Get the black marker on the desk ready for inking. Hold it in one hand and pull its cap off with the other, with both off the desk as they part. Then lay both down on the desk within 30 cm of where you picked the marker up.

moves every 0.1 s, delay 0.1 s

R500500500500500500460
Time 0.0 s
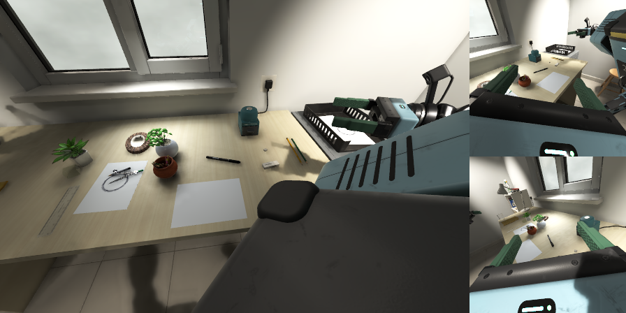C542 R559546340410507543543502590110e622587255 L416547268570507571567527431110e408594180

R493503503499500498460
R483508507497499494460
R473513510496497491460
R466516513495497488472
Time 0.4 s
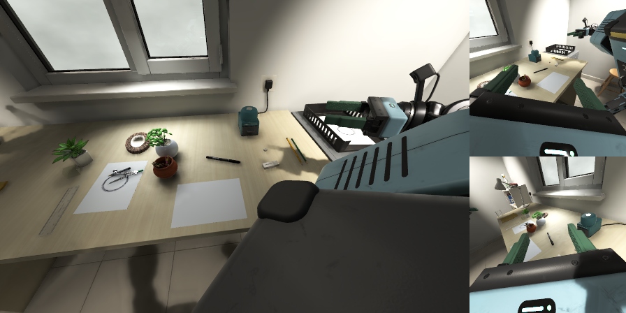C542 R552549343410516541541502591062e626582260 L416547268570507571567527431110e408594180

R463518514494497485500
R463518514494497484500
R464518514494497484500
R465517513494496484500
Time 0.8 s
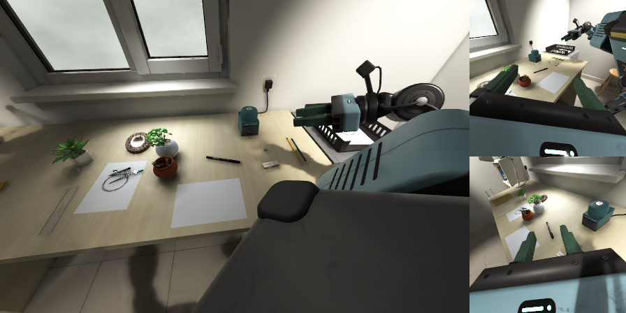C542 R536557349414539534537501593048e633563277 L416547268570507571567527431110e408594180

R466517513494496484500
R466518512494497484500
R468518512495497484500e479478559
R469519512495497484500e473490559
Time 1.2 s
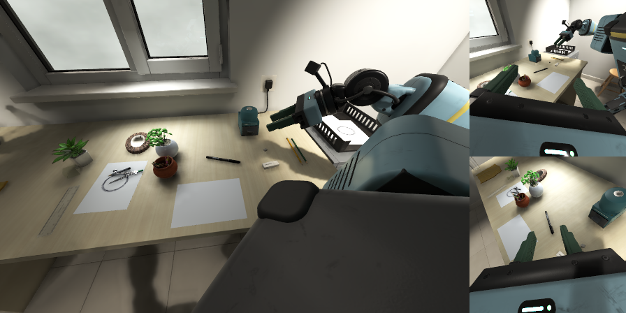C542 R523564353423559525532501595048e630550296 L416547268570507571567527431110e408594180

R470521512495497484500e468497557
R470524512496496483500
R471529511496496483500
R472533511496497483500
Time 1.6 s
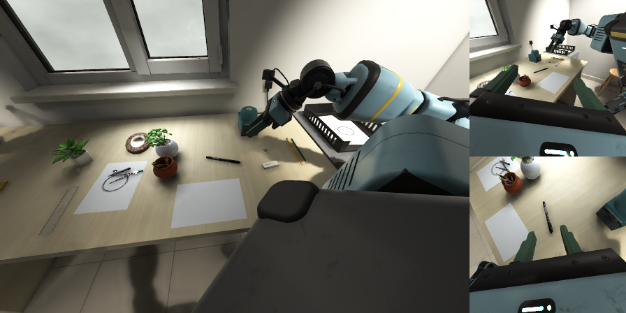C542 R510574358439578516526500596048e617547321 L416547268570507571567527431110e408594180

R476535510496497485500
R479536508497497487500
R483533507499498491500
R486528506
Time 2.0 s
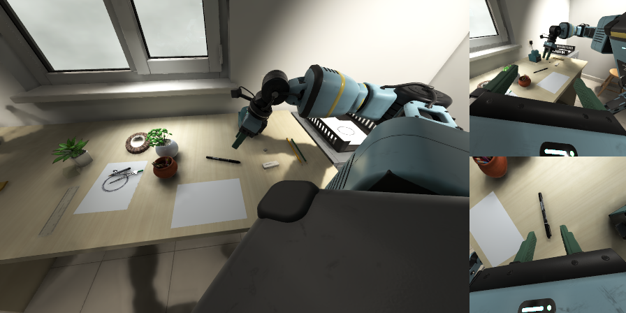C542 R500589362457590510522500598048e600544337 L416547268570507571567527431110e408594180

R492519503500500499500
R497508501
hold
hold
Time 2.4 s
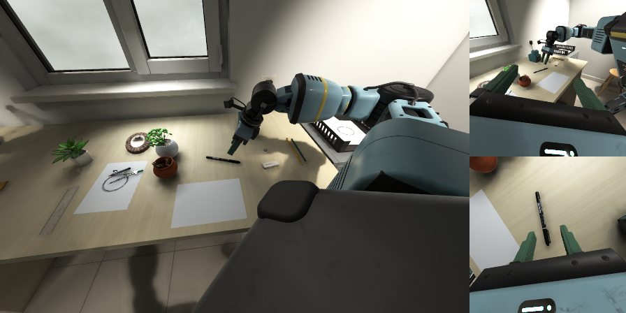C542 R497596364459591509522500598048e595544340 L416547268570507571567527431110e408594180

R502509495
R504519491
R504525492
R502525496
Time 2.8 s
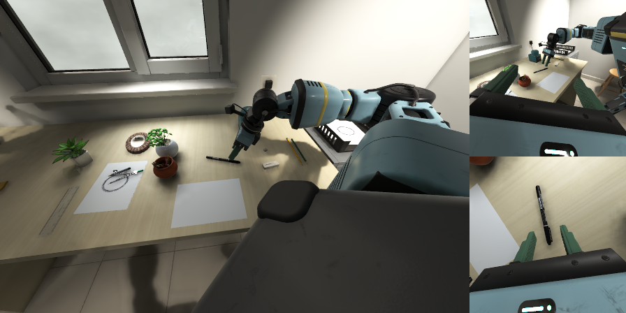C542 R498601361458590509522500598048e596545339 L416547268570507571567527431110e408594180

R500521498
R500515499
R500508500
hold
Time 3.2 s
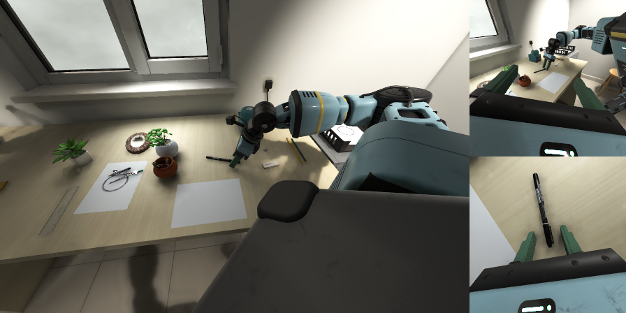C542 R498609360458590509522500598048e596546340 L416547268570507571567527431110e408594180

hold
R500501500500500500460
R500501500500500500460
R500501501500500500460
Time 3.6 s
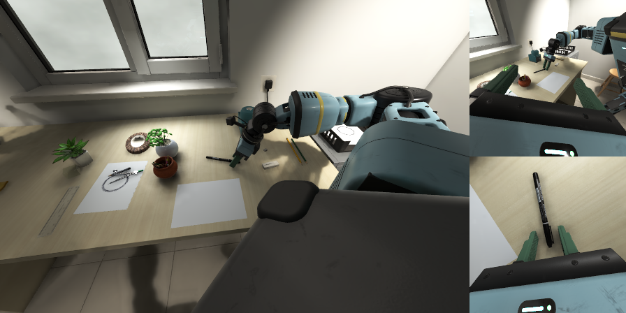C542 R498609360458590509522500598033e596546340 L416547268570507571567527431110e408594180

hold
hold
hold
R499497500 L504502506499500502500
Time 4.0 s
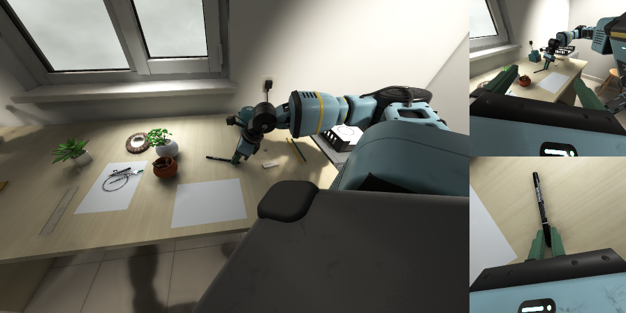C542 R498609360458590509522500598013e596546340 L416547268570507571567527431110e408594180

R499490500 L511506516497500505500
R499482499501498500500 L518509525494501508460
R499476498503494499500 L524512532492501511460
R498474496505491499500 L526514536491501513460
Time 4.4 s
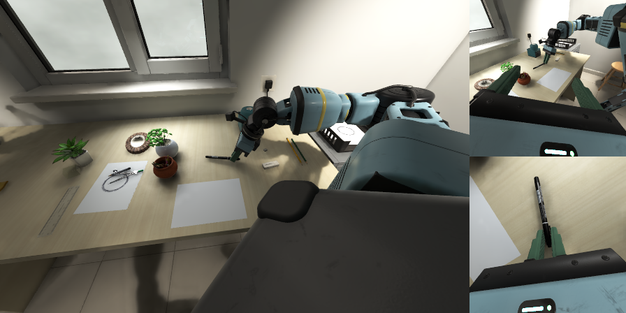C542 R498603360458590509518498598014e596545339 L423551278569521569563529428088e406590186

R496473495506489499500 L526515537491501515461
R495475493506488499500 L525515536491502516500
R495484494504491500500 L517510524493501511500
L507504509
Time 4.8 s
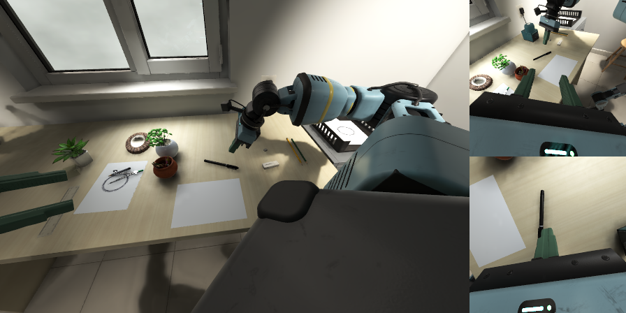C542 R496593358458590510502490599000e596544339 L433557292565543563555531423049e405582198

hold
hold
R501507496498505500540
R501513492497509500540
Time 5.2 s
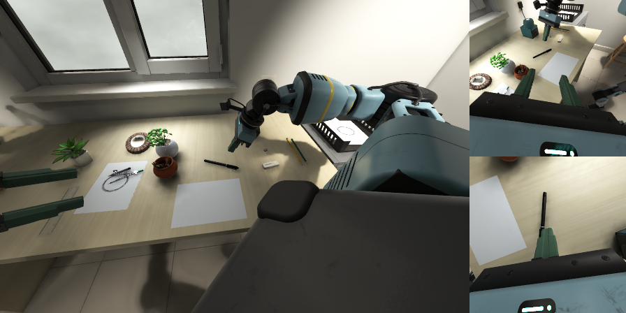C542 R496594357458590510505491599000e596544339 L433557292564543563555531423049e406582198

R501516492496511500540 L500500500
R500516494496512501533
R500517496496512501500
R500517497496511501500
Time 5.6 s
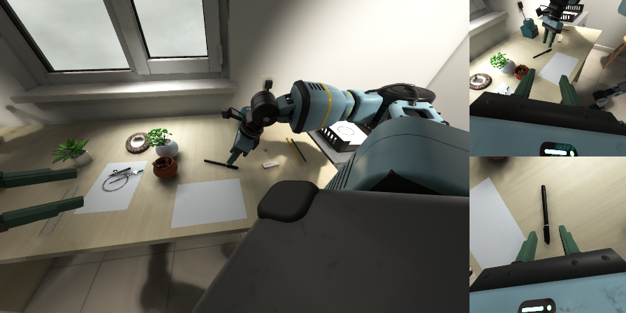C542 R496601354459590512522497598048e596545340 L433557292564543563555531423049e406582198

R500518497497507501500
R501518498498504500500
R501515499
R500511500
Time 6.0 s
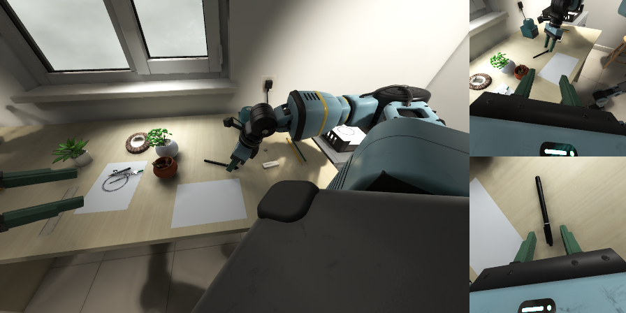C542 R496608353459591512529500596048e595546340 L433557292564543563555531423049e406582198

R500506500
hold
hold
R500501500500500500460
R500501500500500500460
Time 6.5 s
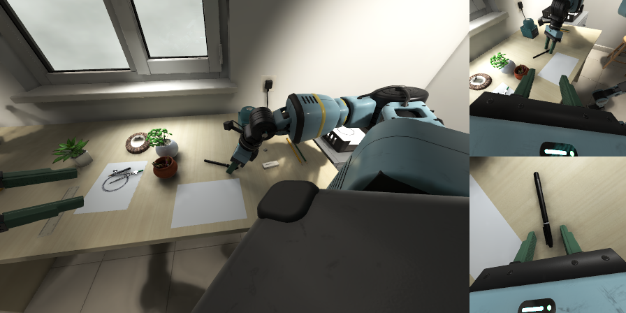C542 R496609353459591512529500596048e595546340 L433557292564543563555531423049e406582198

R500501501500500500460
R500501501500500500469
hold
hold
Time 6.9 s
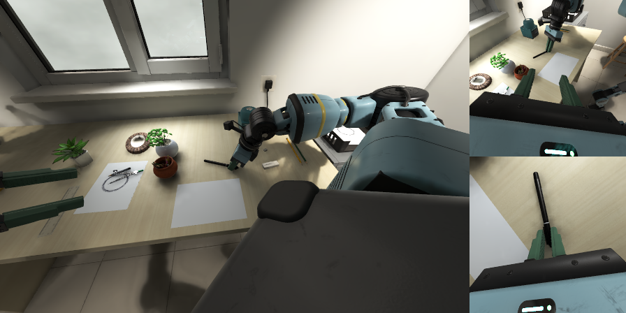C542 R496609353459591512529500596013e595546340 L433557292564543563555531423049e406582198

R500496500 L503502505499500502500
R500488500501499500500 L508505512497501504500
R499479500503495500500 L514507520496501506500
R498474498504489499500 L518509525495501509500
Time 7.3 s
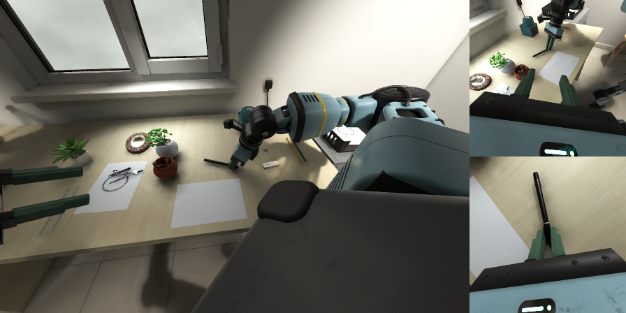C542 R496607353459590512529500596013e595546340 L435558294563546562554531422049e406581201

R497473497505486498500 L520511528493501511500
R496474497506485499500 L521512530492501513500
R495476495507485499500 L521512531492501514500
R494478493507485500500 L521512530493501514500
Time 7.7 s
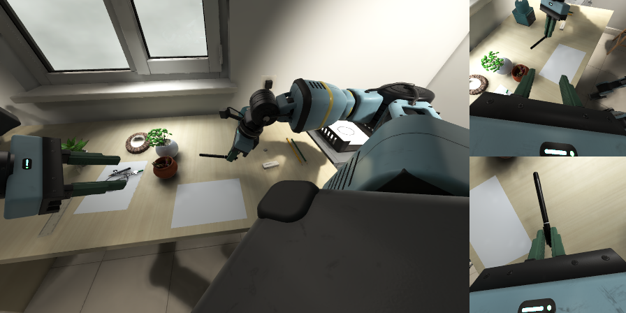C542 R495595352458590512507491599013e595544340 L444563308555563554546531417049e411570217

R491480491506485500500 L521513529493501513500
R489483489506485500500 L522515529493501513500
R486486488506485501500 L523515527493500512500
R484488485506485502500 L522514523495500510500
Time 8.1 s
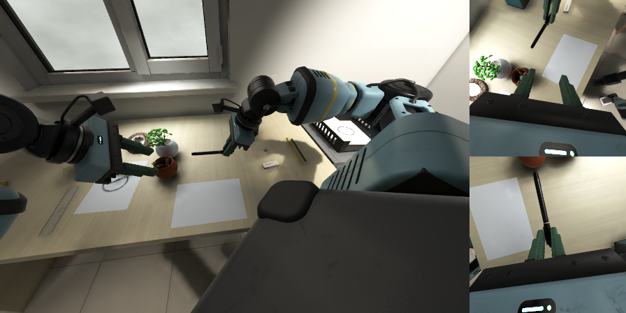C542 R492587348456589511488482598013e593543341 L452568319544577547539530413049e417563227

R482492483506486502500 L519513519497500507500
R480496481506486502500 L517512514
R485498485504490502500 L512508509500500501500
R493499493502495501500
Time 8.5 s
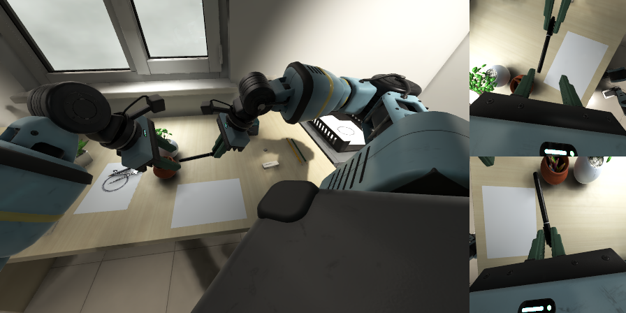C542 R483584340451587508466472590013e587540344 L462575328535584542536529411049e427559237

L501500501
L500500500
hold
L500505502
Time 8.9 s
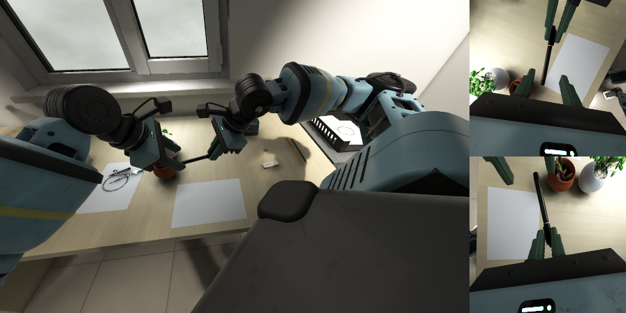C542 R482583339450586508464471588013e586540345 L462575329535584542536529412049e427559237

L500513506
L500517509
L500516509e504501503
L500512506e503500503
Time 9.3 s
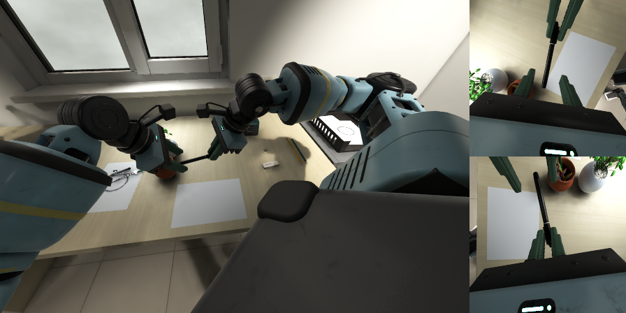C542 R482583340451587508464471589013e586540345 L462581332535584542536529411049e429560238

L500505503
L500501501
hold
L500500500500500500460
L500500500500500500460
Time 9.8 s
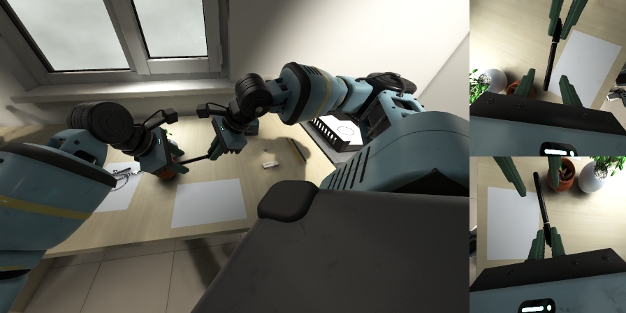C542 R482584340450587508464471589013e586540345 L462583333535584542536529411049e430560238

L500500500500500500460
L500500500500500500466
hold
hold
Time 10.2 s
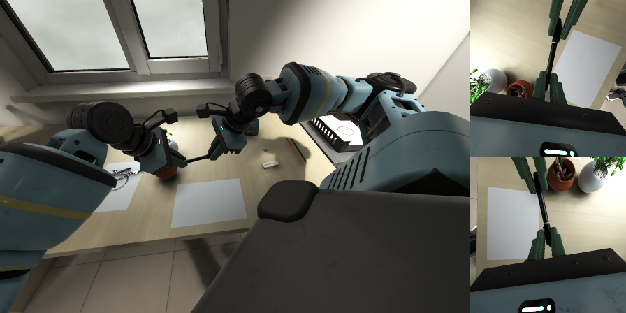C542 R482584340451587508464471589013e586540345 L462583333535584542536529412009e430560238

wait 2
R505500502
R511500504
R518501507
R522500508
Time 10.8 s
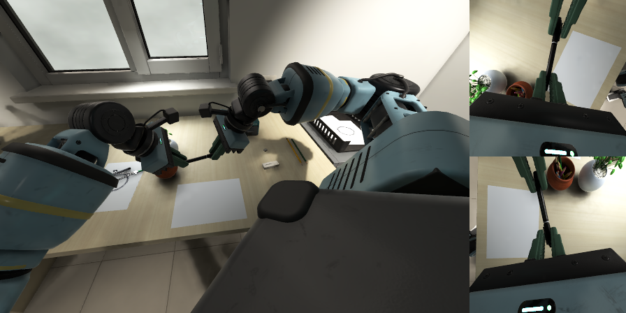C542 R485583341450586508464471588013e591542342 L462583333535584542536529411009e430560238

R524500509
R523500509
R515501506
hold
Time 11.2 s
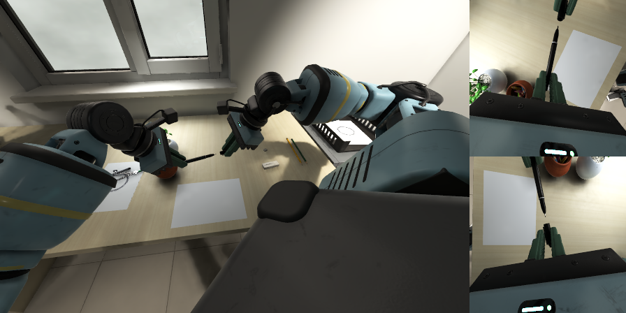C542 R495583344450586508464471589013e599544337 L462583333535584542536529411009e430560238

hold
hold
R490503504498504499500 L489502495497497499500
R479506509495507498500 L477505490495494498500
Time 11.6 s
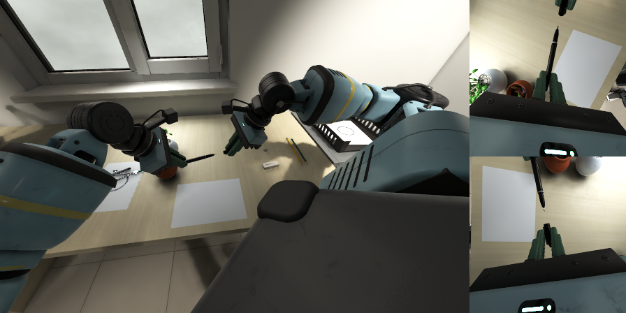C542 R495584345451587508464471589013e597544338 L462583333535584542536529411009e429560237

R471510512492509497500 L467510486493490496500
R469513513490511497500 L465513485491488495500
R470517512490513498500 L466518485490487494500
R472522511490513499500 L468523486490487494500
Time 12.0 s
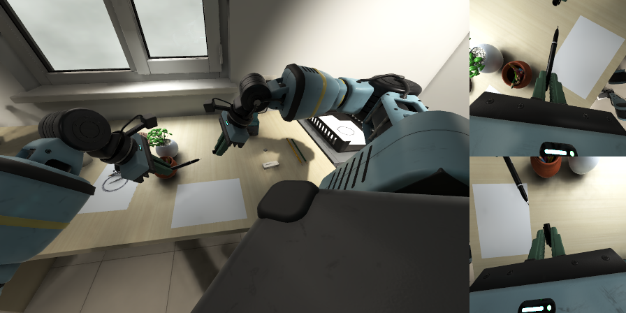C542 R485588349455589505475483595013e587541344 L450586328534586538549518415009e424562234

R477529509490513499500 L473530488491488494500
R482532508491512499500 L479534490493489494500
R489532505494507500500 L487533494496492496500e496514492
R494528502497503500500 L492530497
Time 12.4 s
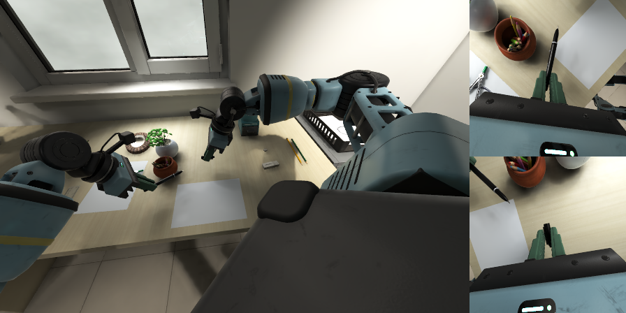C542 R474601354458591499495499600013e573541349 L438601322536587533566501425009e421570228

R497522501 L497523498499500500500
R499515500 L499516499
R500508500 L500508500
hold
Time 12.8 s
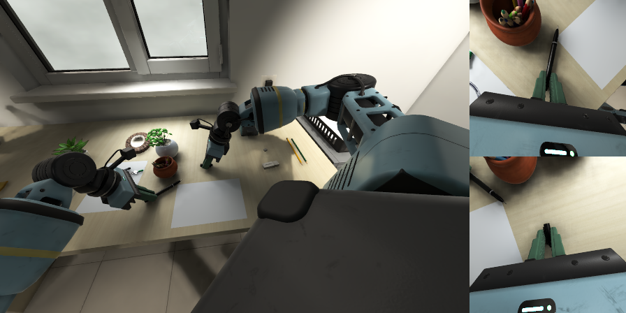C542 R472610354458591498496500600013e571542350 L436609321536587533567500426009e421572228

hold
R500502500500500500523 L501504500500500500527
hold
L501504499499500500500
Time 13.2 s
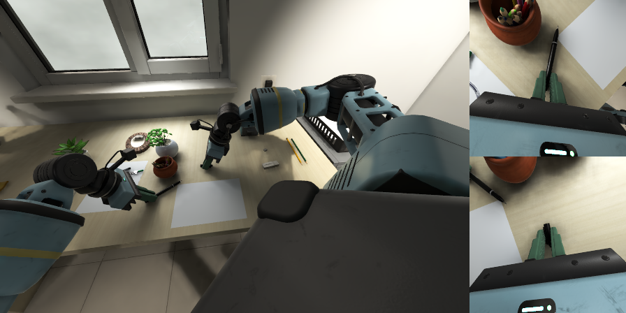C542 R472610354457590499496500600018e571542350 L436609321536587533567501426015e421572227

hold
L503504499
hold
R501497498 L503498499
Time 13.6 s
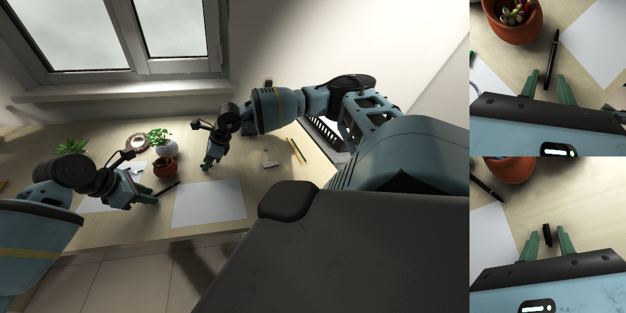C542 R472610354457590499496500600036e571542350 L436609321536587533567501426035e421572228

R501487498 L503489499
R502475499 L500476498
R504468498 L498468495
R509464497e511495496 L497464491
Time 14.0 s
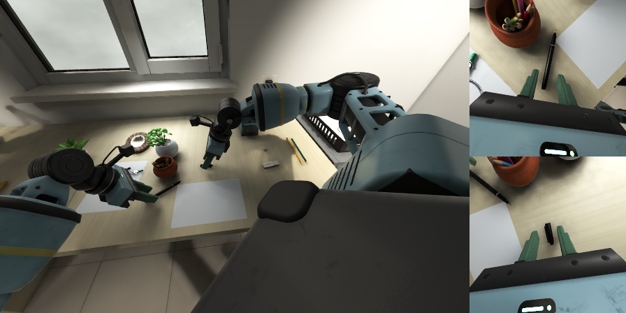C542 R473602354457590498496500600036e573540349 L436602321536587533567500426036e420569227

R514463495e517497495 L495463486
R517466494 L494465483
R518471493 L493472482
R514481495 L495481486
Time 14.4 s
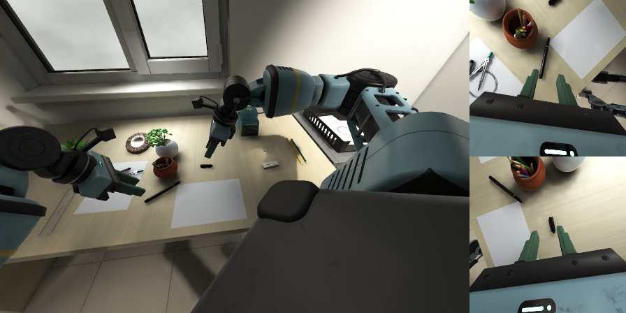C542 R478589352457590499496500600036e579539347 L434589315536587533567500426036e415566225

R507492498
L500499499
hold
R499500500
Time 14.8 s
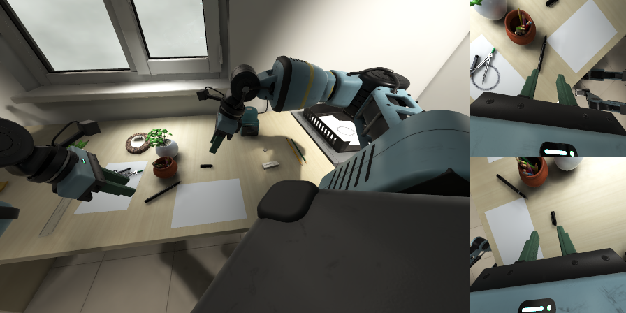C542 R482584351457590499496500600036e582539346 L433584312536587533567500426036e413564222

L500500500
hold
hold
hold
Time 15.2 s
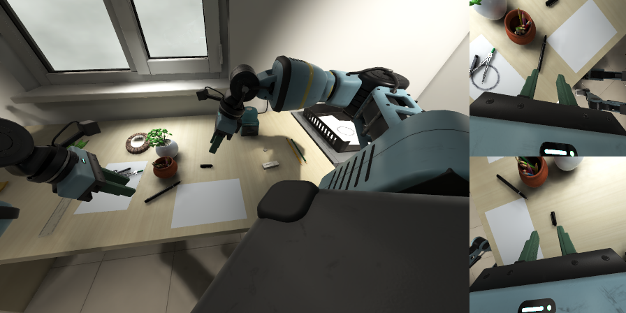C542 R482584351457590498496500600036e582539346 L433584312536587533567500426036e413564223

hold
hold
hold
hold
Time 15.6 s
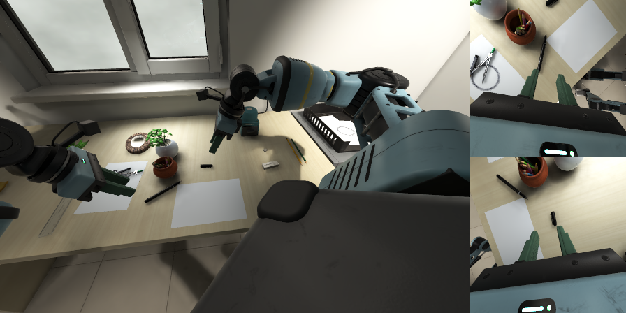C542 R482584351457590499496500600036e582539346 L433584312536587533567500426036e413564223

done
